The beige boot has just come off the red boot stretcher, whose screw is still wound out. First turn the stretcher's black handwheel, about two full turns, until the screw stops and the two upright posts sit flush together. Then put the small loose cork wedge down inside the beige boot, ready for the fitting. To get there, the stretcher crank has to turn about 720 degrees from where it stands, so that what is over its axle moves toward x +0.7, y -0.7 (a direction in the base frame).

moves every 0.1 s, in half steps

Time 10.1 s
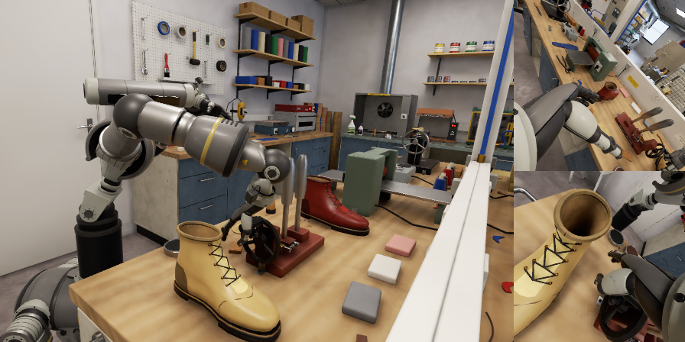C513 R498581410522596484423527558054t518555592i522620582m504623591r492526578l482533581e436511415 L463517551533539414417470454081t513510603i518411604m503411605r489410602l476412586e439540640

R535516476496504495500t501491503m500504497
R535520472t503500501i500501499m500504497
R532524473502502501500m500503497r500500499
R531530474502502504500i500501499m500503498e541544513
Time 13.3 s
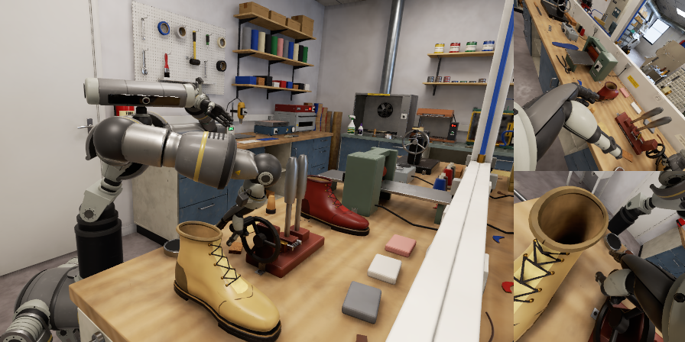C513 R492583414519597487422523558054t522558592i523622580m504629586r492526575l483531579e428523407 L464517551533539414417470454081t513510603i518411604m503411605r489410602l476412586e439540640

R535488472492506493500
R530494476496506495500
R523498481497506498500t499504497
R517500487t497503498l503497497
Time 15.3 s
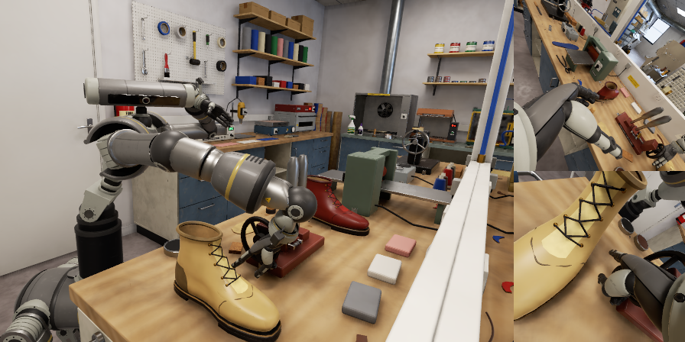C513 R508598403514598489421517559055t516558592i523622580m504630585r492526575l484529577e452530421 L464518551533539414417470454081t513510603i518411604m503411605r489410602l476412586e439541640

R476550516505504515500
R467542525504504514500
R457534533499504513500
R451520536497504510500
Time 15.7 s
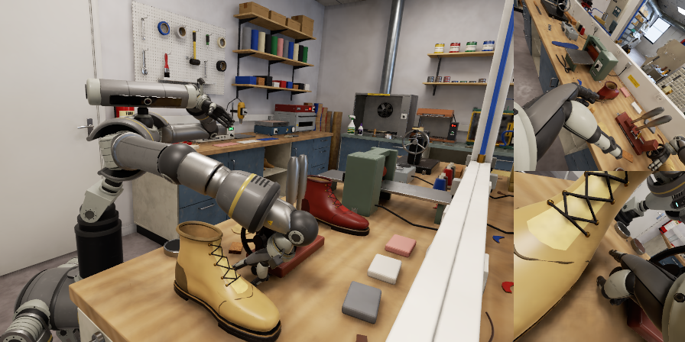C513 R502607407500600499421501561058t516555594i523622580m504630585r492526575l484529577e455536423 L465518550533539414417469454081t513510603i518411604m503411605r489410602l476412586e439541640

R450502538497502505500
R451496536498502503500
R449488539497502501500
R444478544497500501500
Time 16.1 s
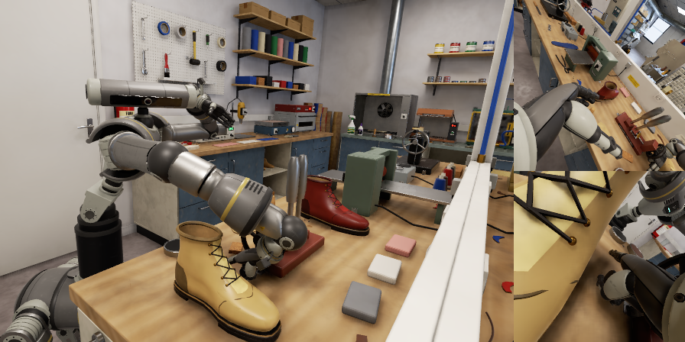C513 R494609414492600502421493561058t517555592i523622580m504630585r492526575l484529577e450534418 L465518550533539414417470454081t513510603i518411604m503411605r489410602l476412586e439540640

R445464542
R456456535493502491500e433462460
R469450526494502490500t503513492e439468466
R479430520493502491500t505513492
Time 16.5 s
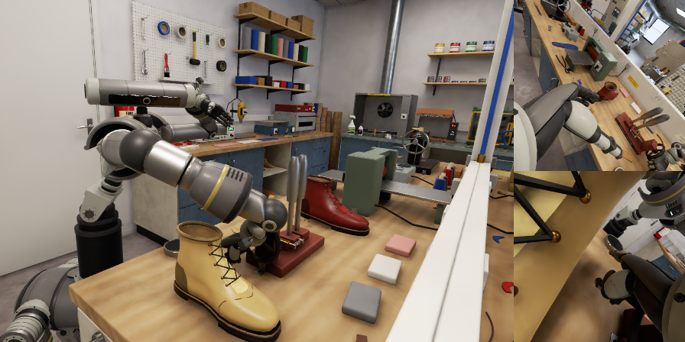C513 R485602420496600500420497560062t517551597i523622580m504630585r492526575l484531579e439528411 L464517551533539414417470454081t513510603i518411604m503411605r489410602l476412586e439540640

R487430513492504490500
R494440506493504489500t505513492
R503450499494504490500t503511493
R506452494493504489500
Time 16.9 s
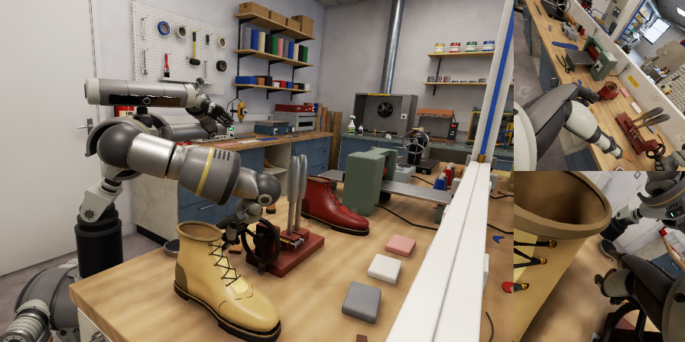C513 R486591421504600496420506560059t520554595i523622580m504630585r492526575l484530578e430526407 L465518551533539414417470454081t513510603i518411604m503411605r489410602l476412586e439540640

R511450490490504485500
R517454487489502487500
R525456482489502487500m500501499
R529462478489504487500t503511493
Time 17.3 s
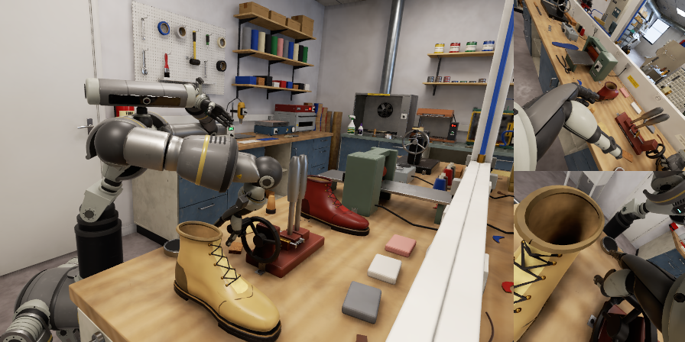C513 R490584417514599490421517559060t521553596i523622580m504630584r492526575l483531579e429524407 L464517551533539414417470454081t513510603i518411604m503411605r489410602l476412586e439540640

R535472472489506487500t504512492
R539480470490506489500t505512492
R535488472492506493500t505511492m500499500
R530494476494506494500t505511492
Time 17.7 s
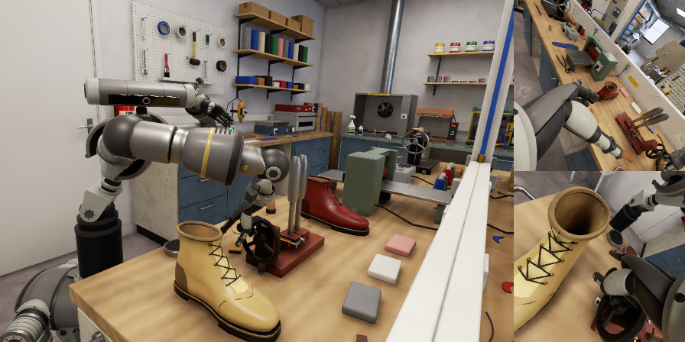C513 R498581411522596485422527557057t525557594i523622580m504630584r492526575l483532579e432522409 L464517551533539414417470454081t513510603i518411604m503411605r489410602l476412586e439540640

R523494481
R516496484
R515498486t502509493m500499501
Rt504509493m500499502
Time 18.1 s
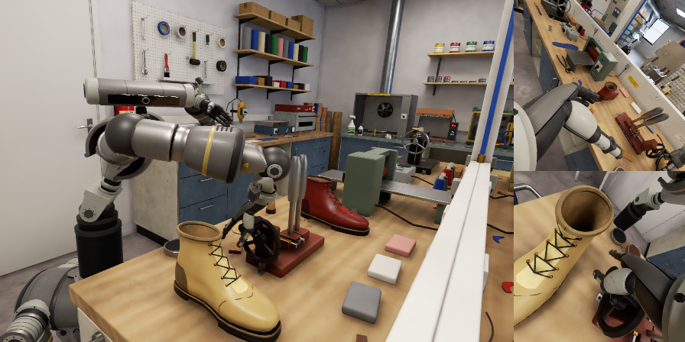C513 R499581411524595483422530555054t528559593i523622580m504629584r492526576l483535581e433521410 L463517551533539414417470454081t513510603i518411604m503411605r489410602l476412586e439540640

R513500487501512503500t505510492
Rt505510491
Rt504511491
R511512486t502508493l502495497
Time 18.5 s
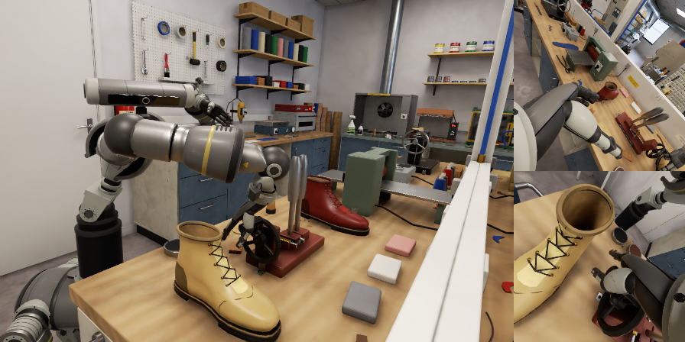C513 R499581411526595483422531554053t532560592i523622580m504629586r492527576l483535581e433521410 L463517551533539414417470454081t513510603i518411604m503411605r489410602l476412586e439540640

R506506490503514506500t500503498l501498499
R499498495504514509500t498498501l500501500
R500496496r500501500l500501500
R499494497t499500499r500501501l502500499
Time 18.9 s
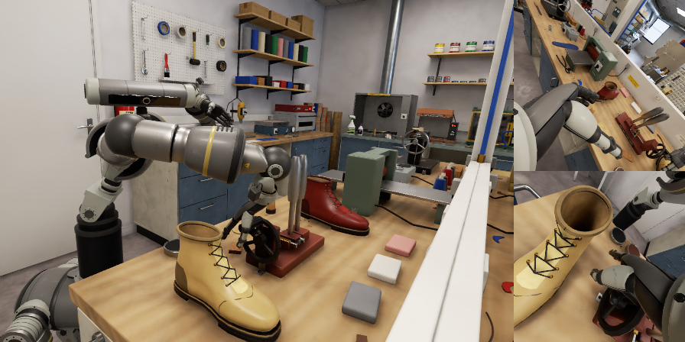C513 R499580411523596483423529556055t531558593i523622580m504629586r492527576l479539582e433521410 L464518551533539414417470454081t513510603i518411604m503411605r489410602l476412586e439540640

R496492500t500499500r500502501l501498499
R495488501t494490505i498491510m500490509r499506508l499504503
R495484504t486476509i497483516m500478516r498518518l499512507
R493478508t483473508r498515515l498513506
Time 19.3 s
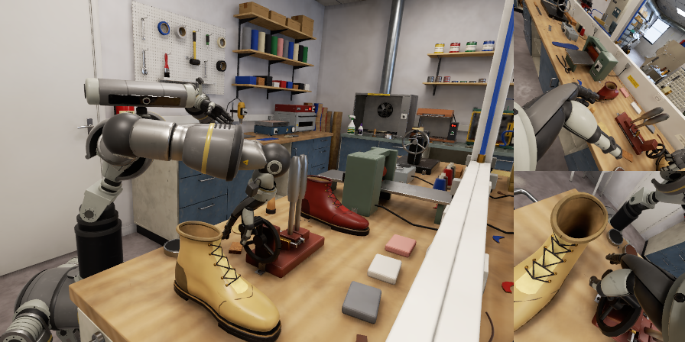C513 R498578411522596482424528558057t522542600i520610593m504613598r491539590l479548588e432521409 L464517551533539414417470454081t513510603i518411604m503411605r489410602l476412586e439540640

R490472508t490481505i499491507r499510507l498511504
R489470507t500496501r500506503l499509502
R488462509t504504500r500504502
R483446513503502499500t504505499i500499501m500499500l501500500
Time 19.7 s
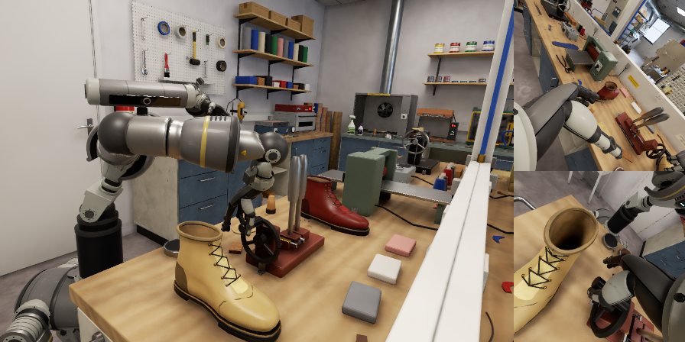C513 R496571413521596483424527559065t519528604i520604597m504607602r490556599l478559591e430519409 L464518551533539414417470454081t513510603i518411604m503411605r489410602l476412586e439540640

R482430515504510500500t494493502i498488507m500481504r500506503l500506501
R480416518505520503500i498481509m500478504r500505503l499515501
R484438523506532506500t495493501i498481507m500480502
R487458530509542508500i499485503m499487500
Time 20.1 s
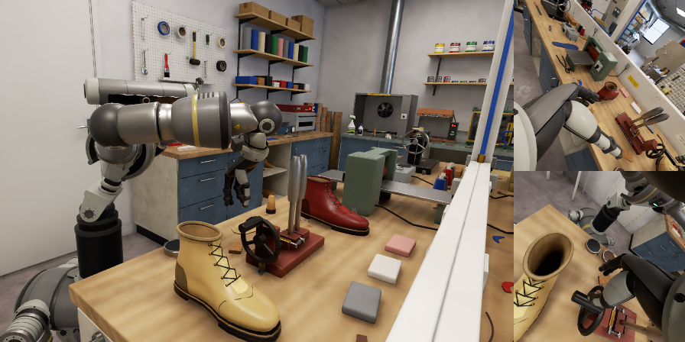C513 R492556418516597483436523573047t513524605i518584606m504583605r490560602l477572592e426516408 L464518551533539414417470454081t513510603i518411604m503411605r489410602l476412586e439540640

R488470528511548509500i500488500m499489500
R491478523511554509500t500498500i500490500m500490500
R491488523512556507500i500497500m500495500
R493492524512556507500i500497500m500496500
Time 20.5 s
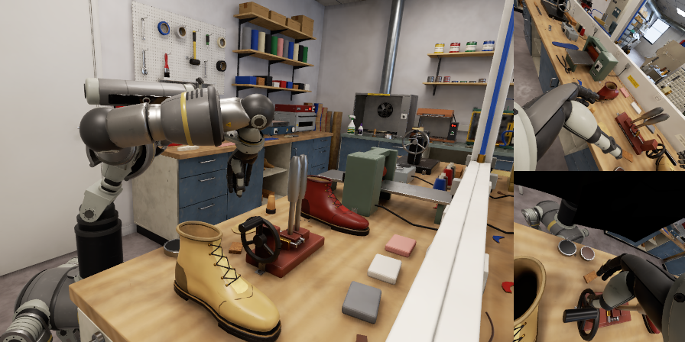C513 R489552423504599488470512595039t513521605i518573606m503573605r490560602l477573592e423518406 L464517551533539414417470454081t513510603i518411604m503411605r489410602l476412586e439540640

R492492525513556510500t500490500i500494500m500495500r500508500l500497500
R492492530513556510500t500487500i500498500m500498500r500511500l500499500
R491496532512556507500l500501500
R491500532512556507500
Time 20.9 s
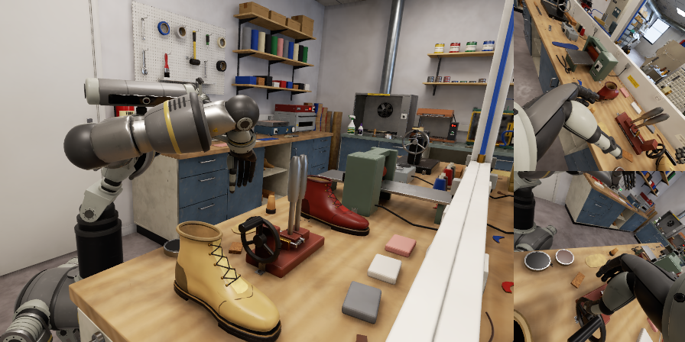C513 R487551430494600498512503599048t513510605i518571606m503570605r490570602l476573592e416526402 L464517551533539414417470454081t513510603i518411604m503411605r489410602l476412586e439540640

R491502532513558510500
R490506533513558510500
R489510535514556508500
R488514537514556508500
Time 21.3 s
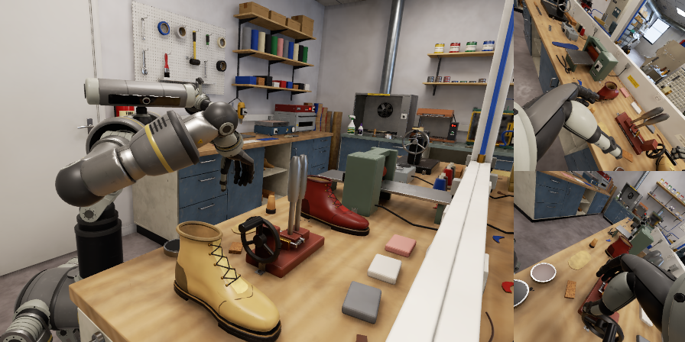C513 R484552438490599512553495585049t513509605i518571606m503570605r490571602l477573592e412545400 L464517551533539414417470454081t513510603i518411604m503411605r489410602l476412586e439540640

R486518540511556509500
R486522543511556509500
R486526543513556510500
R486526540513556510500
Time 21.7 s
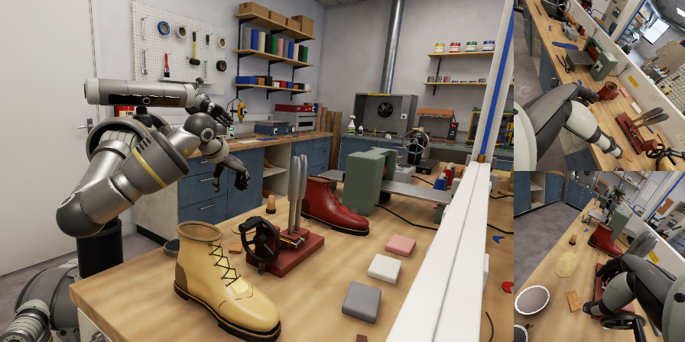C513 R481558448491596525584494554049t513509605i518571606m503570605r490571602l477573592e409563402 L464517551533539414417470454081t513510603i518411604m503411605r489410602l476412586e439540640

R488528537513556510500
R490532533514556508500
R494544529512552507500
R500558523509544508500
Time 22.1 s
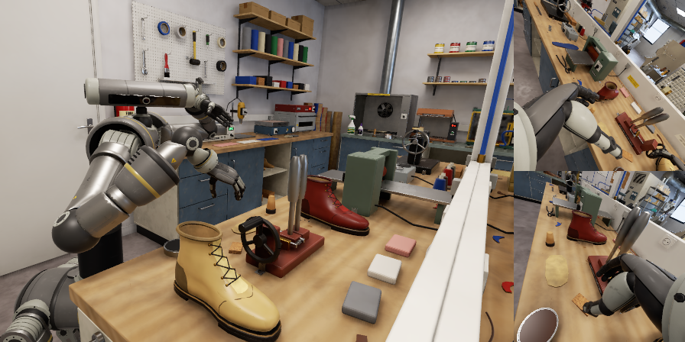C513 R480566455498593536599496515049t513509605i518571606m503570605r490571602l477573592e404574405 L464517551533539414417470454081t513510603i518411604m503411605r489410602l476412586e439540640

R506574513508534507500
R512582503505524503500
R515580495503518502500
R512572491503514502500
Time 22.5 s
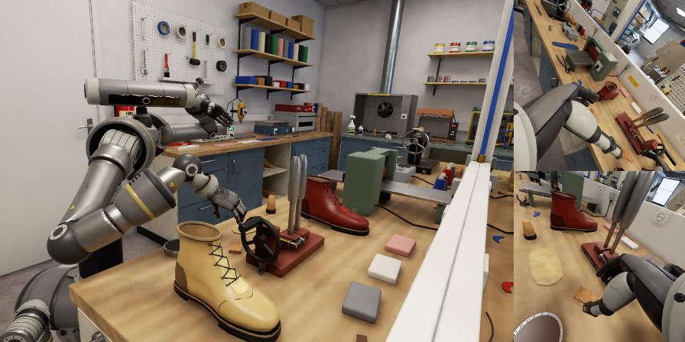C513 R483583456502592540600499497049t513509605i518571606m503570605r490571602l477573592e398583409 L464517551533539414417470454081t513510603i518411604m503411605r489410602l476412586e439540640

R512560491503512502500
R510546494502510501500
R505526496
hold
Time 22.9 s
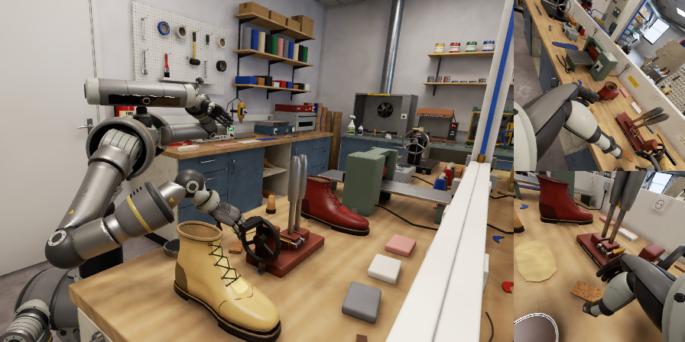C513 R484592455503591541600500492049t513509605i518571606m503570605r490571602l477573592e394588412 L464517551533539414417470454081t513510603i518411604m503411605r489410602l476412586e439540640

R500500500
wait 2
Rt500497500i500503500m500496499r500499500
Rt500492500i498509500m500484491r500487496l501493500
Rt500486499i496514499m501469474r501469482l504473495
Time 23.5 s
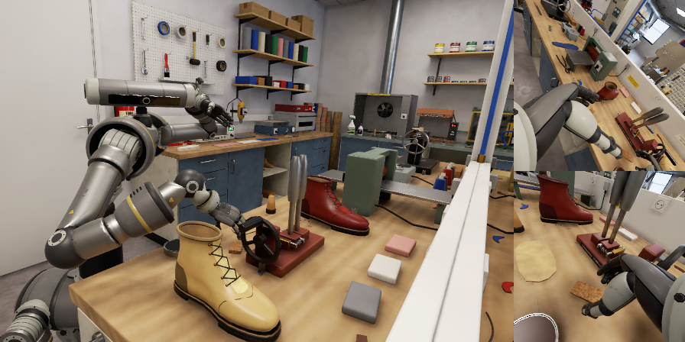C513 R484592455504591541600500492052t513503605i516578606m503558599r490561599l477567592e394588412 L464517551533539414417470454081t513510603i518411604m503411605r489410602l476412586e439540640

Rt500485498i496514498m502473467r502467466l506461477
Rt500489498m501486470r502480460l504470462
Rt500494499m501496483r501494474l502488468
Rl500500482
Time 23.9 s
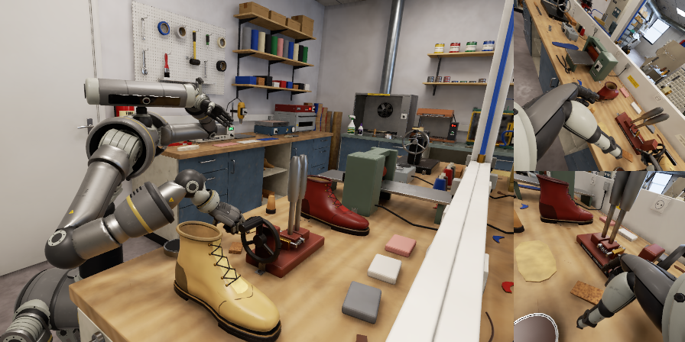C513 R484592455504591541600500492060t513490603i513589604m505537564r492534557l482532555e394588412 L464517551533539414417470454081t513510603i518411604m503411605r489410602l476412586e439540640

Rm500500497l500501495
Rr500500499
Rl500500499
Rt500502501i499497501l500501498
R506514494t500509501i499492501
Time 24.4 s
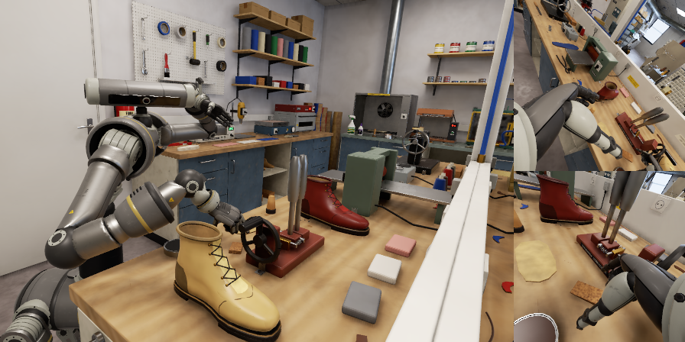C513 R484592455504591541600500492059t512491604i513587604m505537562r492534556l482533550e394588412 L464517551533539414417470454081t513510603i518411604m503411605r489410602l476412586e439540640

R514534488t500512501i500489501
R517546487t500513500i500490500
R514544488t500505500i500495500
R510536492t500504500i500495500
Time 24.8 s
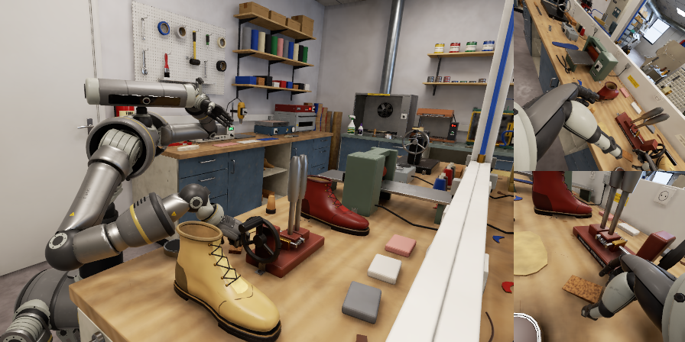C513 R488601452503591541600500492040t513503604i513575605m505537562r492534556l482533550e393590413 L464517551533539414417470454081t513510603i518411604m503411605r489410602l476412586e439540640

R505528496t500506500i500495500
R501520498t501515500i501487500m500500498r500500498l500500499
Rt500501500i500498500m500499500r500500499l501500500
Ri500503500m500500501
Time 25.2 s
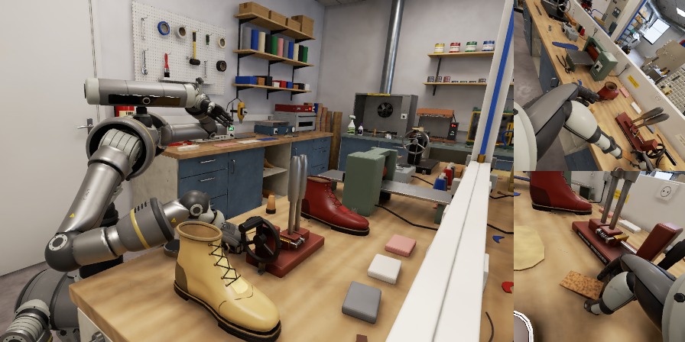C513 R488604451504591541600500492028t513511605i513568605m505536562r492534555l482533550e392592414 L464517551533539414417470454081t513510603i518411604m503411605r489410602l476412586e439540640

Rr500500501l500500501
Rt500499500i500499500
Rt500504500i500495500
Rt500506500i500495500
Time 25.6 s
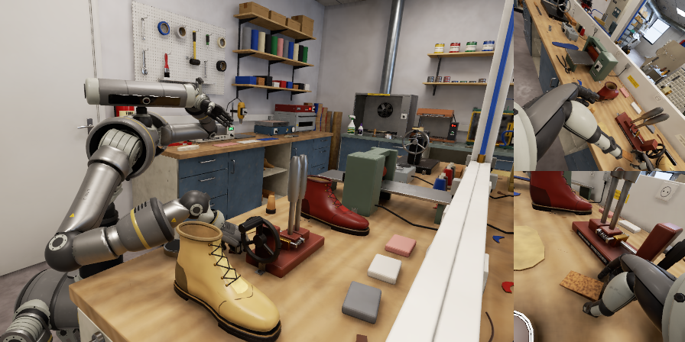C513 R488604451504591541600500492030t513510605i513568605m505537563r492534556l482533550e392592414 L464517551533539414417470454081t513510603i518411604m503411605r489410602l476412586e439540640

Ri500495500
Rt500504500i500495500
Rt500504500i500495500
Rt500504500i500495500
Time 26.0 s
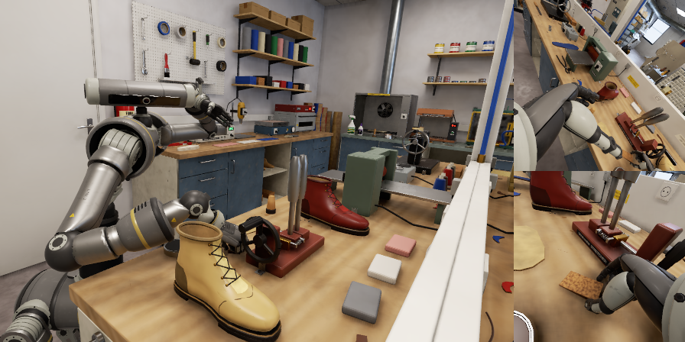C513 R488604451504591541600500492022t513515605i513562605m505537563r492534556l482533550e392592414 L464517551533539414417470454081t513510603i518411604m503411605r489410602l476412586e439540640

Rt500504500i500495500
Rt500501500i500498500
Rt501510498i501490498m500500498r500500499l501500499
Rt501518496i502482495m500500497r500500497l501500498
Rt502522494i503478493
Rm500500497l500500498
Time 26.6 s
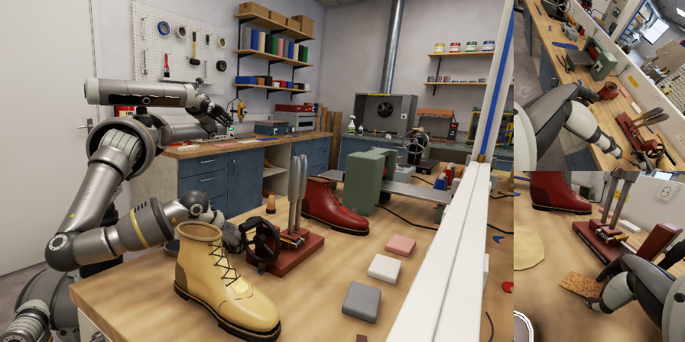C513 R488604451504591541600500492019t513517604i513560605m505537560r492534553l482533548e392592414 L464517551533539414417470454081t513510603i518411604m503411605r489410602l476412586e439540640

Rt502523494i503478493r500500498l500500498
Rm500500497r500500498
R500490500r500500498l501500498
R498472503t501519495i501481494m500500497r500500498
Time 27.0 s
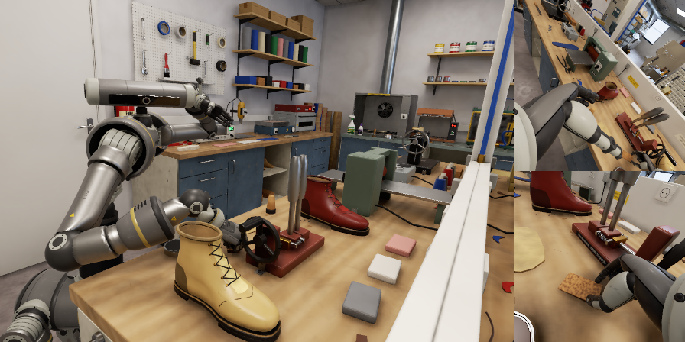C513 R488602451503591541600500492014t513520604i514556605m505537556r492534551l483533546e392591414 L464517551533539414417470454081t513510603i518411604m503411605r489410602l476412586e439540640

R491452507t500513496i500487496r500500498l500500498
R488436509t501511497i500490497m500500498r500500498
R485424510499502502500t502513497m500500498r500501498l500500498
R484416504496502502500t503513497m500501498l500501499
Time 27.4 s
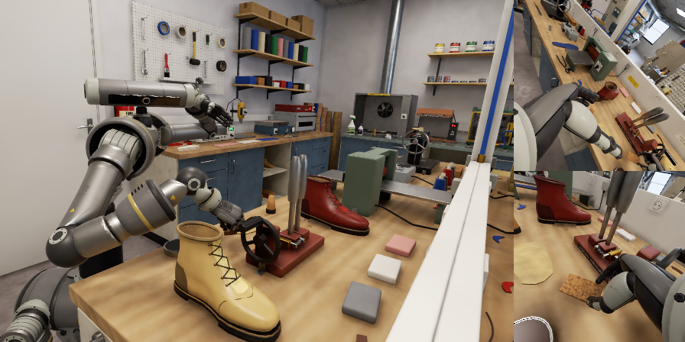C513 R485588453503592540600500491015t512519604i513556604m505537554r492534548l482533544e395587411 L464517551533539414417470454081t513510603i518411604m503411605r489410602l476412586e439540640

R483412497489504503500t503515496i502489497r500501499l500501499
R485412491480508507500t503516496i502488497
R486410485472512509500t502518495i502485496r500501499l500501499
R486408480472512509500t502521494i502483495
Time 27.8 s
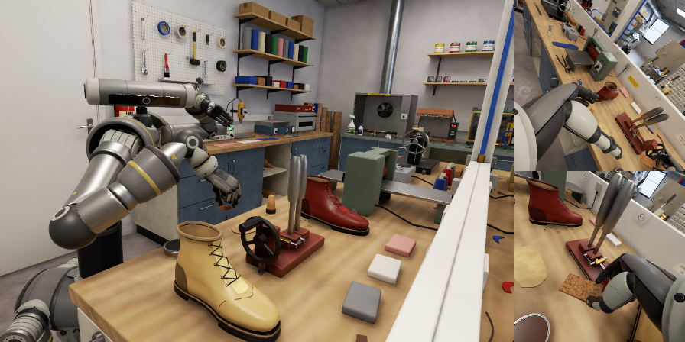C513 R481568450501597524599503484015t513519604i513556605m505538553r492535547l482535543e404571403 L464517551533539414417470454081t513510603i518411604m503411605r489410602l476412586e439540640

R485408477472512509500i502482494
R486410473471512510500r499501499
R485418466471512510500t504522493i503483494
R484432456469512509500
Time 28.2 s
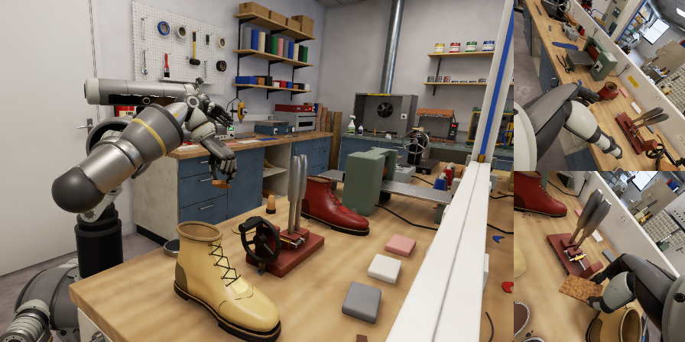C513 R478549442495600502596505473015t512519604i514555605m505538553r491536547l482535543e410548399 L464517551533539414417470454081t513510603i518411604m503411605r489410602l476412586e439540640

R485450442469512509500
R488464430471512510500
R489478436475510506500
R491492455484508504500e497502498
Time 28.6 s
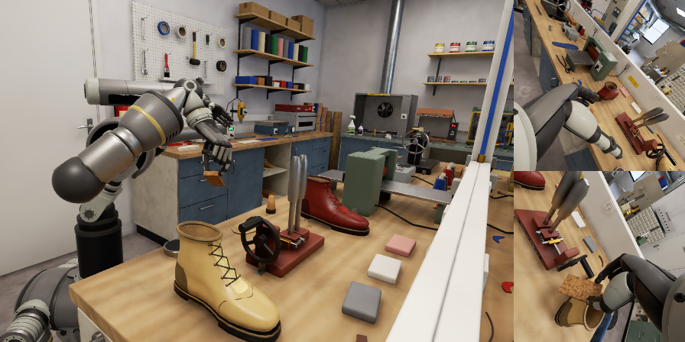C513 R475542428489598483593504465015t512519604i515555605m505538553r491536547l482535543e411543399 L464517551533539414417470454081t513510603i518411604m503411605r489410602l476412586e439540640

R494500466488506505500e490498497
R497502470489504503500e485494498 Le496500502
R497500470489504503500e484496495
R495500469489504503500e485496498 Le499500502
